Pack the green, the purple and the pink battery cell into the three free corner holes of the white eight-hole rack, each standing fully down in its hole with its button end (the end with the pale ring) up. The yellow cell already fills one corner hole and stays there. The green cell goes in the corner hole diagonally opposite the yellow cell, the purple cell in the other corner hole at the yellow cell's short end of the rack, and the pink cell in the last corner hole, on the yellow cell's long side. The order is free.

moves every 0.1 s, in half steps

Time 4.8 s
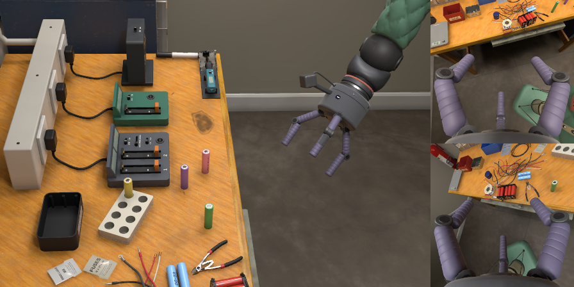C541 R550680445444559442432507573102e616563480 L623671345420559511490469594102e722566357

R502496502 L502498502
R499500506504500501500
R495506513511500502500
R487514523521500502500
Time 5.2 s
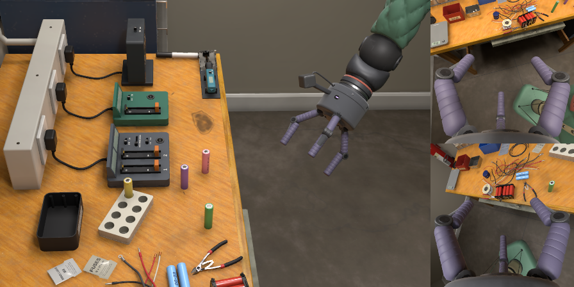C541 R549681446443561444432504573102e616563480 L623671346420559511490469594102e722566357

R481520535531500501500
R475524542539502500500
R473528547545504498489
R474530549546506494500
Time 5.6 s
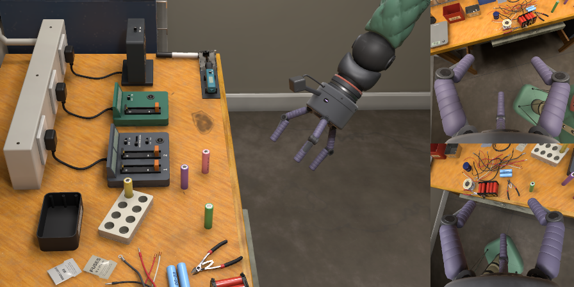C541 R544686453443572460433488573091e617563479 L623671346420559511490469594102e722566357

R474530551547506492486
R473528553546506488500
R473528555546504486488
R474530557546504484500
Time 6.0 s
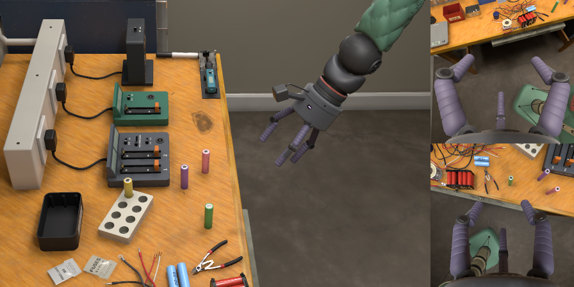C541 R539692462448584483433473569072e617566477 L623671346420559511490469594102e722566357

R472532559545502482488
R468536567544498484500
R461538574544494488488
R458540577544488496500
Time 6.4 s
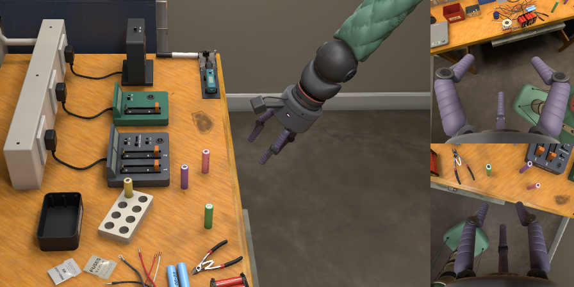C541 R533699474456590505429462559053e616576475 L623671346420559511490469594102e722566357

R457540573544484505489
R459534566542482513500
R464530559539480520500 L504496499
R468524550533482521500e527584484
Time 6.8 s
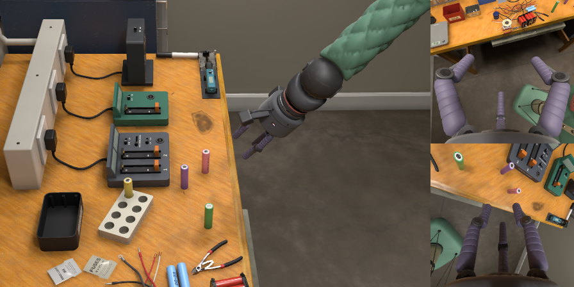C541 R526706485449583521427445540045e617590472 L623671346420559511490469594102e722566357

R474520539523484522500e513560493
R476516532516486519500e496538501
R477516528512488518500e487528505
R475518528510490516500e477524509
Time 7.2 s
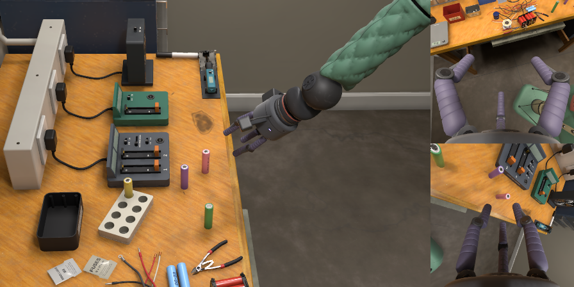C541 R521709491438575525431434528045e617598472 L623671345420559511490469594102e722566357

R474522530508490517500e472530512
R470526531506488517500e472536514
R468526534506488517500e471538517
R468526530503490514500e467538518
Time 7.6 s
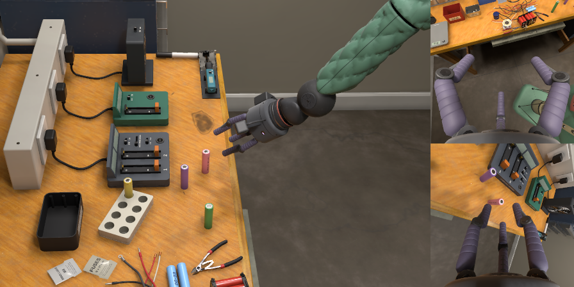C541 R515714496430568524436426521045e613604474 L623671345420559511490469594102e722566357

R471524527502494510500e463530518
R479516517501496506500
hold
hold
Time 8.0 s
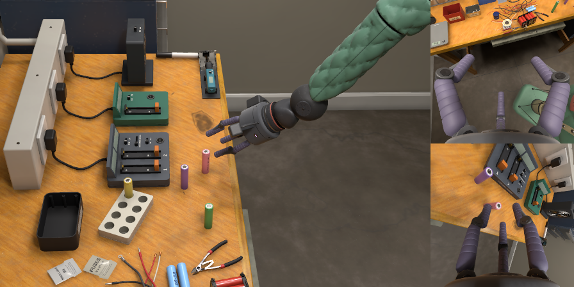C541 R512718499427565522438424519045e608608477 L623671346420559511490469594102e722566357

R502494502
hold
R500498502
R491512504e477508507
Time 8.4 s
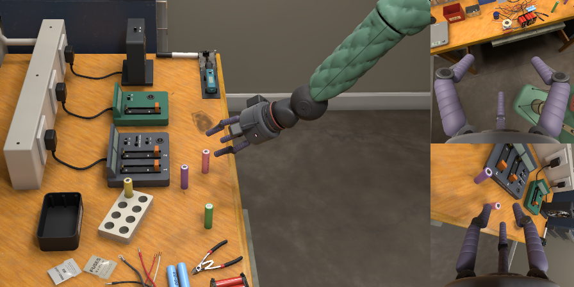C541 R511718499427565522438424519045e608608477 L623671345420559511490469594102e722566357

R477530507500500500491e461524511
R468546511e442536517
R462554512e440544517
R468546511e448538516
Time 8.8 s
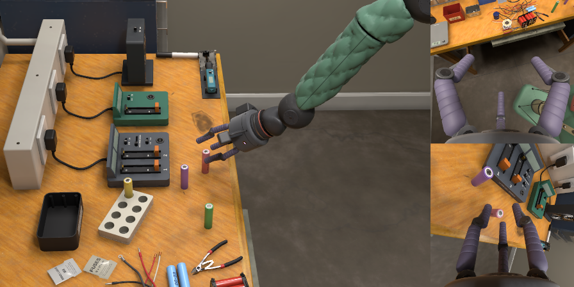C541 R505726501428565522438424519039e600613479 L623671345420559511490469594102e722565357

R477534507e465532510
R489514505e484520503
hold
hold
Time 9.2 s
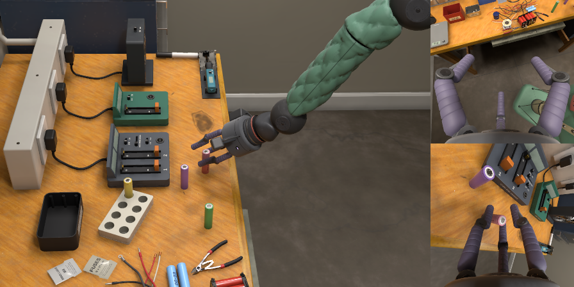C541 R503729502427565522438424519036e596617480 L623671345420559511490469594102e722566357

hold
hold
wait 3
R504492501
hold
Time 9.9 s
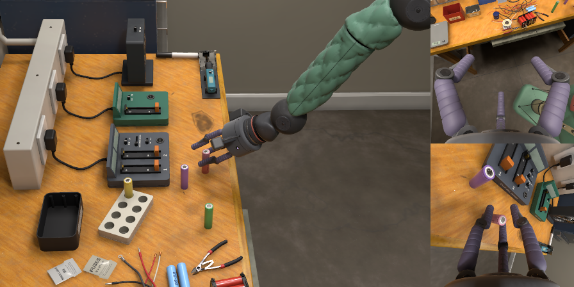C541 R503729502427565522438424519036e596617480 L623671345420559511490469594102e722566357

hold
hold
hold
R502496500500500500484
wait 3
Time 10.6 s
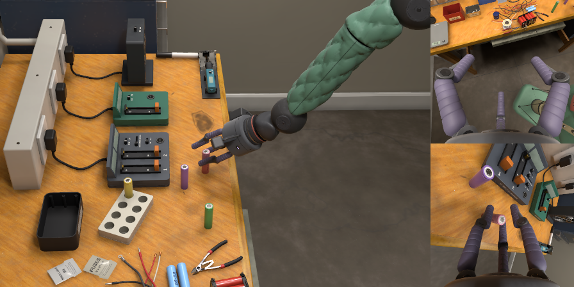C541 R503729502428565522438424519035e596617480 L623671345420559511490469594102e722566357

hold
hold
R502490500
R502472500
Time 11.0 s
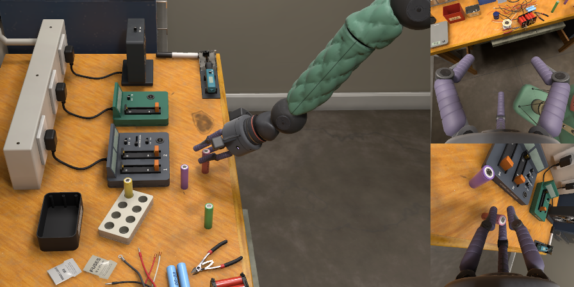C541 R503729502428565522438424519022e596617480 L623671345420559511490469594102e722566357

R499446496
R492418490500494502500
R478398476500490502500
R458394458500486500500
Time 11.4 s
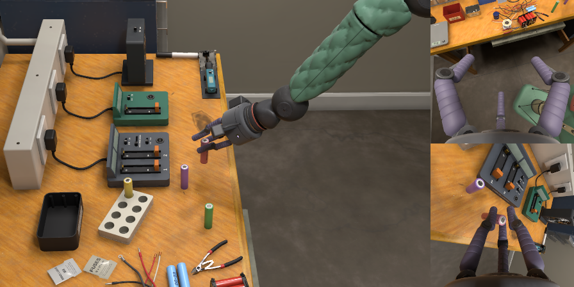C541 R501718500427565521438424517022e599609479 L623671345420559511490469594102e722566357

R439404438500484500500
R419428422500484500500
R409454412498484500500
R403482405498484500500
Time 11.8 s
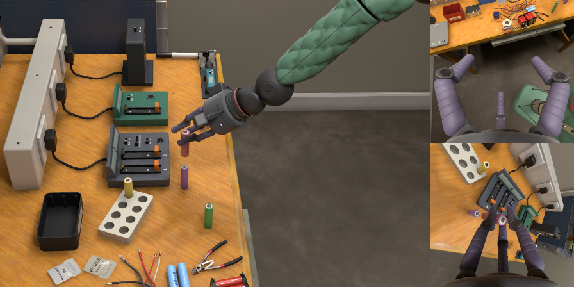C541 R489705488425565514436424511022e595603476 L623671345420559511490469594102e722566357

R403502403500482500500
R405522402500482500500
R405534404500482502500
R408546406500484502500
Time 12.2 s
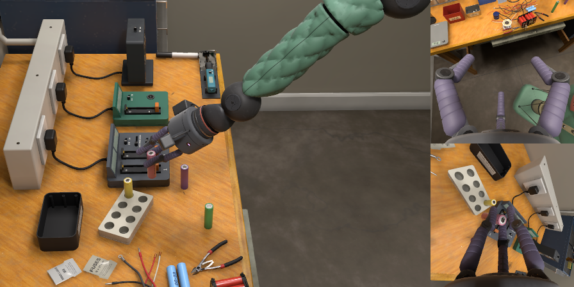C541 R471708472425565506435424505022e582609472 L623671345420559511490469594102e722566357

R411554411500484502500
R421554421500486502500
R434552431
R450540448498494502500
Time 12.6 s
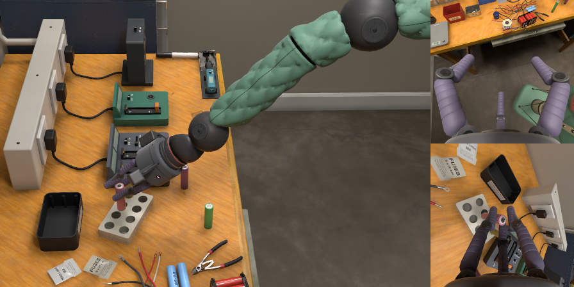C541 R457718457424565500435424499022e570621466 L623671345420559511490469594102e722566357

R465526463
R482512483
hold
R500498500500500500500
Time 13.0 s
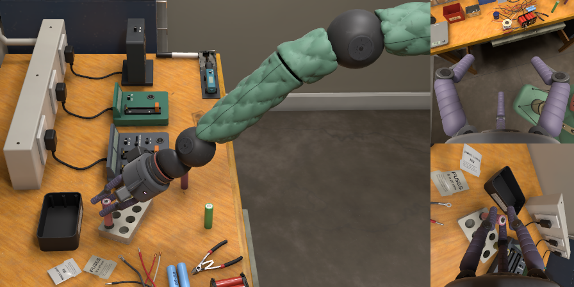C541 R452721452424565499435424499022e566627463 L623671345420559511490469594102e722566357

hold
hold
hold
hold
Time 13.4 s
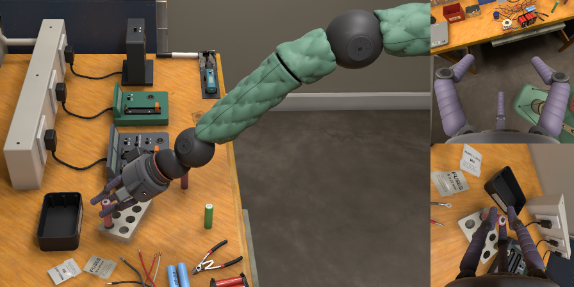C541 R451722452424565498435424499022e565627463 L623671345420559511490469594102e722566357

R506496501504500501500
R506498501509500502500
R506504499
R506510499
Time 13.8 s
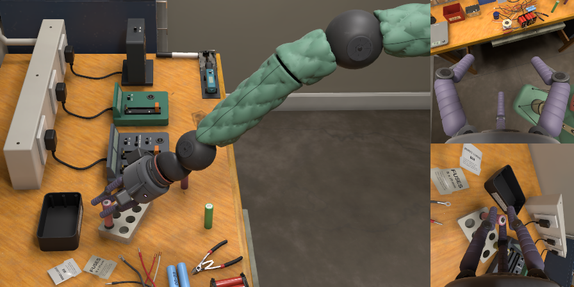C541 R452723452424565501435424496022e565626463 L623671345420559511490469594102e722566357

R504516499
R504520501
R504524501
R502520502
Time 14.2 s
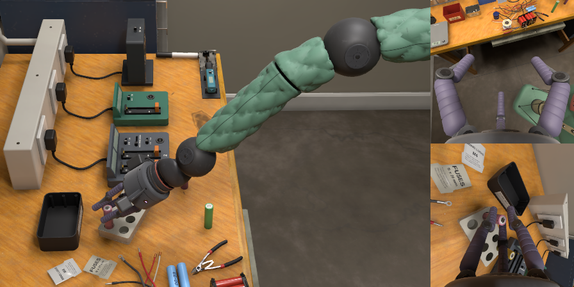C541 R452727452424564501436424496022e565630462 L623671346420559511490469594102e722566357

hold
R504502499
R504496499500500502500
hold
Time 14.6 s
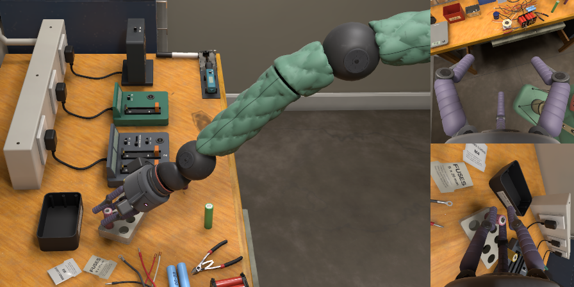C541 R452728452423564501436423496022e565632462 L623671345420559511490469594102e722566357

hold
hold
R502496502500500500509
hold
hold
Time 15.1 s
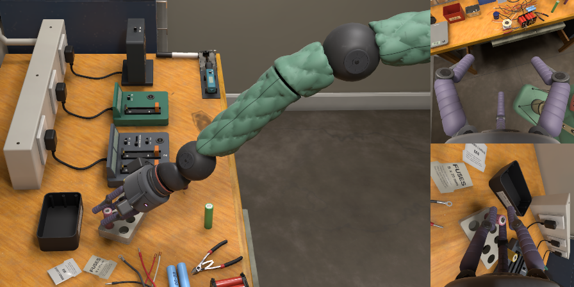C541 R452728452423564501436423496025e565632462 L623671345420559511490469594102e722566357

hold
R506494501
R515484501
R529474502500500500513
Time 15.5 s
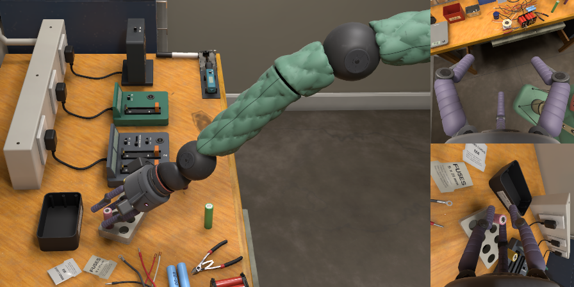C541 R452728452423564501436423496031e565632462 L623671345420559511490469594102e722566357

R552464503500498500500
R577458506498496500500
R603460510498494500500e562434521
R624466514498494498500e573426525
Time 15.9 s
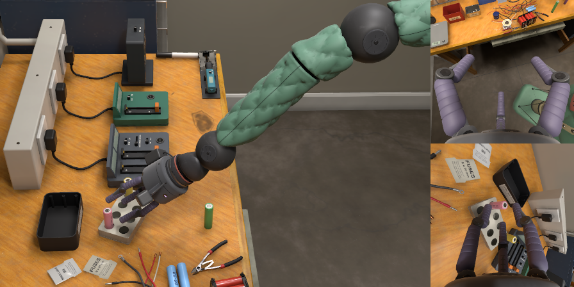C541 R463722453423564499436423495044e573622464 L623671345420559511490469594102e722566357

R636476515498492498500e573430527
R641484518496492499500e576436528
R641492518496492499500e570442528
R639498517498492498500
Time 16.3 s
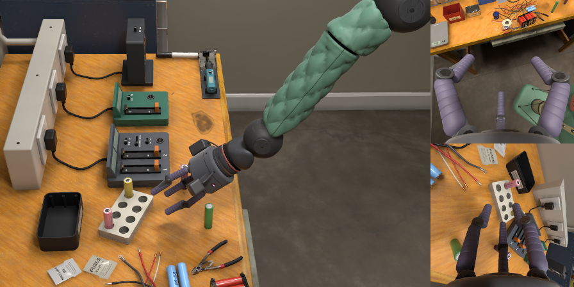C541 R487719456424564495436423494044e586610469 L623671345420559511490469594102e722566357

R628504515498494498500
R613506512498494498500
R588508509
R565506506
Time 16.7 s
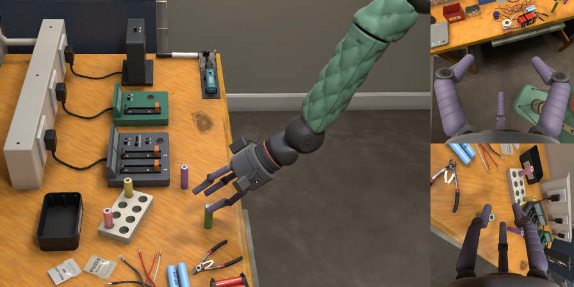C541 R506720458424565491436424492044e594604472 L623671345420559511490469594102e722566357

R538504506
hold
hold
hold
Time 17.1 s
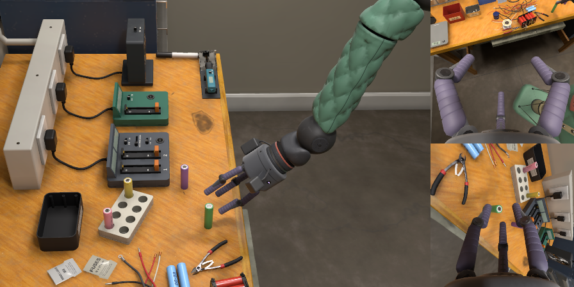C541 R511721458424565491436424492044e596603473 L623671345420559511490469594102e722566357

hold
R492508500
R481522498500500500492
R472534496
R471536496
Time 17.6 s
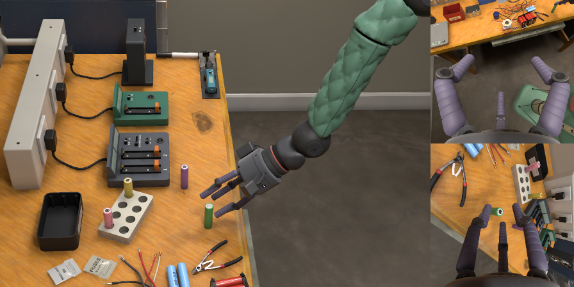C541 R508724458425565491435424492044e593607473 L623671345420559511490469594102e722566357

R477528497
R485518499
R494508499
hold
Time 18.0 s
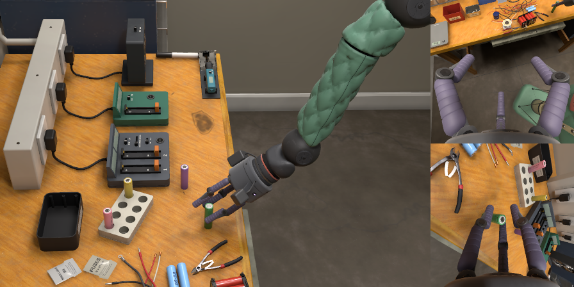C541 R504729458425565491435424492036e590612472 L623671345420559511490469594102e722566357

hold
hold
R502496500500500500483
hold
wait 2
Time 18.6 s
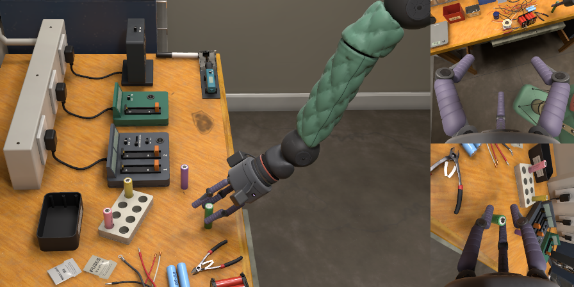C541 R504729458425565491435424492035e590612472 L623671345420559511490469594102e722566357

hold
hold
R502492500
R498478498
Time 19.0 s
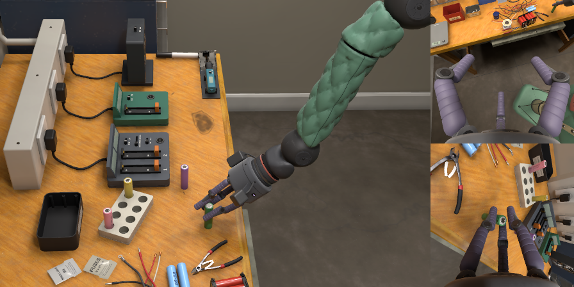C541 R504729458425565491435424492022e590612472 L623671345420559511490469594102e722566357

R487460497500498502500
R459446493500494502500
R431442486500490500500
R402452481500486500500
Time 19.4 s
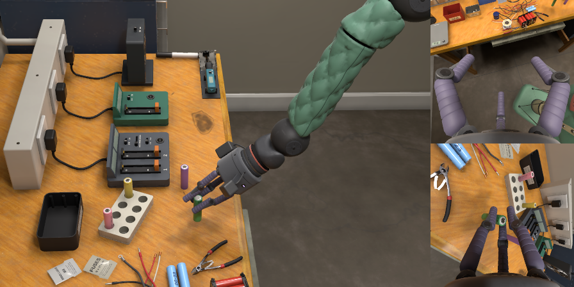C541 R496721456425565488436424490022e589608472 L623671345420559511490469594102e722566357

R382464477500484500500
R372478475500484500500
R370490475500484500500
R383502479500486500500
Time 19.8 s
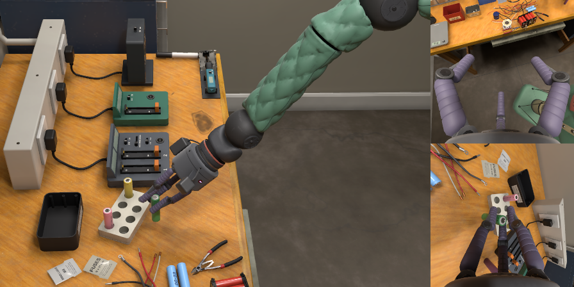C541 R474718452426565481437424484022e578612471 L623671345420559511490469594102e722566357

R400510481500488500500
R425514486
R448514489
R474510493
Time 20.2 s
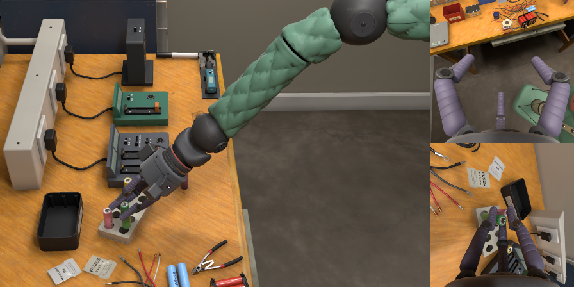C541 R460721449428565478437424481022e567619470 L623671345420559511490469594102e723566358

hold
hold
hold
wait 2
R504498499500500502500
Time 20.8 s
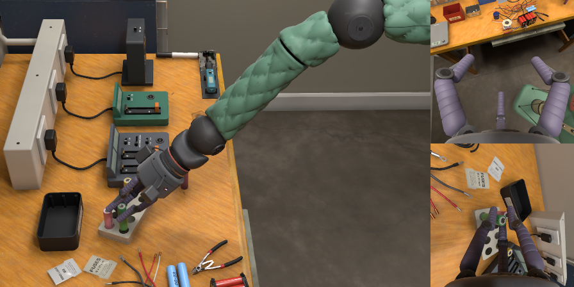C541 R460722449427565478438424481022e566621469 L623671345420559511490469594102e723566358

R504502499503500503500
R504504499
R504508499
R502514500
